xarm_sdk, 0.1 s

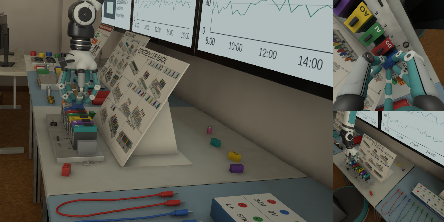R 263 27 882, -1 -2 -100, -2 100 -2, 24, tips 0 -21 146, 26 -8 146, 11 16 145, -11 17 144, -25 -8 146. Base. Camera 124 -1185 1160, 32 92 -24, 95 -31 9
arm.set_servo_cartesian([263.3, 27.4, 882.4, -178.8, -0.6, -178.8])
arm.set_gripper_position(130)
arm.move_thumb(0.0, -20.8, 145.6)
arm.move_index(26.0, -8.3, 145.7)
arm.move_middle(10.8, 16.5, 145.0)
arm.move_ring(-11.0, 16.6, 144.3)
arm.move_little(-25.5, -8.2, 146.1)
base.move(0.0, 0.0, 0.0)

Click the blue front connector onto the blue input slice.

arm.set_servo_cartesian([263.9, 27.3, 888.8, -178.8, -0.5, -178.8])
arm.set_gripper_position(202)
arm.move_thumb(0.0, -26.1, 146.6)
arm.move_index(29.0, -9.3, 146.7)
arm.move_middle(15.8, 21.5, 146.0)
arm.move_ring(-15.0, 21.6, 146.3)
arm.move_little(-28.5, -9.2, 146.1)
base.move(0.0, -0.1, 0.0)
